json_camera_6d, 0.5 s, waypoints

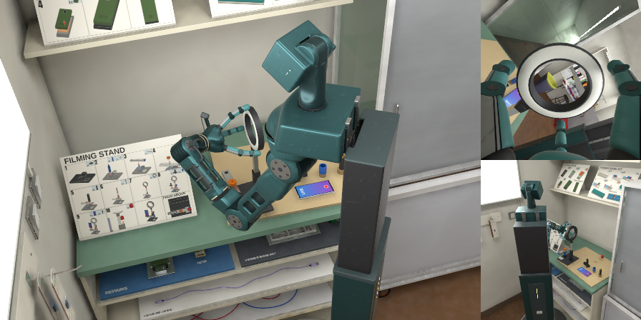R 25 -99 1759, 94 -27 22, 26 11 -96, 148, tips 0 -87 151, 76 44 150, -75 44 152. Base. Camera 1375, -7 -77 -64
{"arm": {"position": [0.025, -0.099, 1.759], "rotation": [-0.231, -0.957, -0.175, 0.262, 0.112, -0.959], "gripper": 0.148, "thumb": [0.000, -0.087, 0.151], "index": [0.076, 0.044, 0.150], "middle": [-0.075, 0.044, 0.152]}, "base": [0.000, 0.000, 0.000]}

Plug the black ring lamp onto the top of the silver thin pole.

{"arm": {"position": [0.012, -0.095, 1.756], "rotation": [-0.232, -0.957, -0.174, 0.261, 0.111, -0.959], "gripper": 0.147, "thumb": [0.000, -0.088, 0.151], "index": [0.076, 0.044, 0.150], "middle": [-0.075, 0.043, 0.151]}, "base": [0.000, 0.000, 0.000]}
